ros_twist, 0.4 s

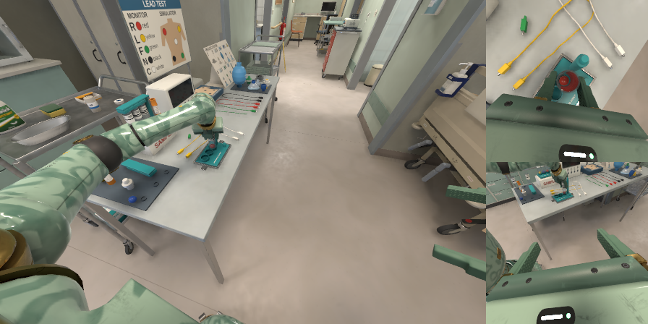R 416 -215 257, 36 82 -45, 93 -32 17, 110. L 665 387 80, 44 25 -86, 48 -88 -1, 39. Base. Camera 187 32 492, 66 28 -70, 39 -92 0

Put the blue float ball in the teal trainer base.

right_twist: {linear: {x: 0.000, y: 0.000, z: 0.000}, angular: {x: 0.00, y: 0.00, z: 0.00}}
right_gripper: {position: 0.110}
left_twist: {linear: {x: -0.007, y: -0.004, z: 0.055}, angular: {x: 0.00, y: 0.00, z: 0.00}}
left_gripper: {position: 0.039}
cmd_vel: {linear: {x: 0.000, y: 0.000}, angular: {z: 0.000}}
